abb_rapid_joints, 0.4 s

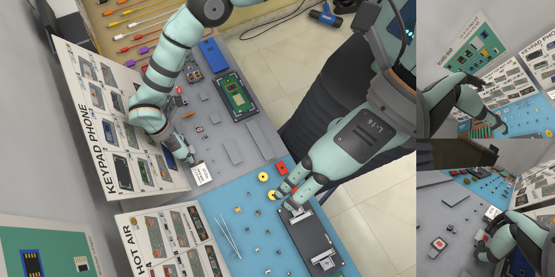R joints 73 42 -126 46 -17 66 69, 485 -275 4, -31 5 -95, 32 95 -6, 12, tips 15 22 90, 14 56 92, 5 37 59. L joints 126 38 -87 90 120 -95 108, 471 -29 463, 0 0 -100, -100 0 0, 81, tips 13 10 103, 18 -89 104, 3 -90 105. Torso joints 354. Base. Camera 614 -52 799, -23 -25 -94, -71 70 -1
T_ROB_R: MoveAbsJ [73.2,42.0,-126.0,45.8,-17.3,66.3,68.7], vmax, fine, tool0;
T_ROB_R: g_MoveTo 11.9;
T_ROB_R: Set_thumb [14.7,21.8,90.5];
T_ROB_R: Set_index [14.3,55.9,91.9];
T_ROB_R: Set_middle [5.1,36.6,59.5];
T_ROB_L: MoveAbsJ [126.3,38.2,-87.0,90.3,119.8,-94.8,108.4], vmax, fine, tool0;
T_ROB_L: g_MoveTo 80.6;
T_ROB_L: Set_thumb [12.7,10.3,103.3];
T_ROB_L: Set_index [17.8,-89.0,104.3];
T_ROB_L: Set_middle [3.4,-89.5,105.2];
Set_torso [354.3];
Set_base [0.0,0.0,0.0];

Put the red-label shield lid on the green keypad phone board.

T_ROB_R: MoveAbsJ [74.6,43.3,-126.2,48.3,-17.4,65.5,69.4], vmax, fine, tool0;
T_ROB_R: g_MoveTo 8.1;
T_ROB_R: Set_thumb [13.8,24.0,90.1];
T_ROB_R: Set_index [14.7,53.0,90.6];
T_ROB_R: Set_middle [5.1,36.6,58.0];
T_ROB_L: MoveAbsJ [126.3,38.2,-87.0,90.4,119.8,-94.8,108.5], vmax, fine, tool0;
